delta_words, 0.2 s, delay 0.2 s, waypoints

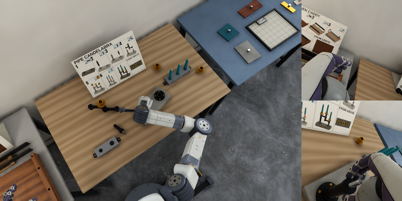R -67 1262 437, 0 100 0, 14 0 99, 27, tips 13 25 124, 24 68 125, 6 67 125, -10 42 57, -22 41 51. L -582 1086 -27, 38 52 76, 89 0 -45, 96, tips 15 12 123, 21 -106 124, 4 -106 125, -13 -107 122, -28 -104 102. Base. Camera 1435, -2 93 35, 100 2 0

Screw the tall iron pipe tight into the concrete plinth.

R left 2 up 1 away 1 ccw 39 open 9t501496500i500504500m500504500r500500500l501499501 L up 1 tipaway 0 B500500500
